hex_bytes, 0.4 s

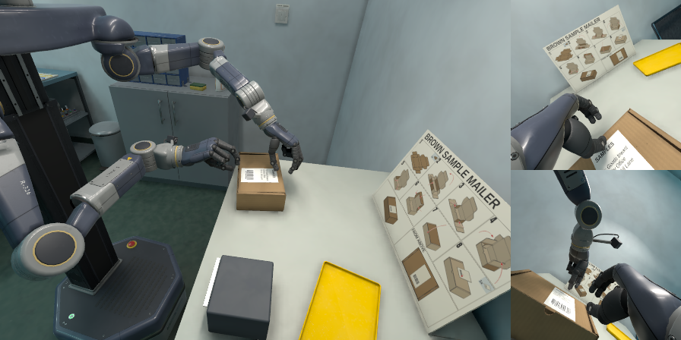R -43 393 605, 82 57 3, 57 -82 2, 16, tips 15 32 124, 24 62 126, 6 62 125, -10 40 66, -21 39 59. L 112 419 636, 5 97 -24, -95 11 28, 31, tips 15 -25 124, 24 -70 126, 7 -70 125, -10 -40 66, -22 -39 59. Base. Camera 1319, 3 56 83, 100 -6 0

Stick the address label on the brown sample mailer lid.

4668E77969808617ABD738008008008008008008008008008008008008008008008789FC7B37A77D7658CF18077C47ED7FA83C7F47FA82E7F48008007F38058007F37FC7FF801
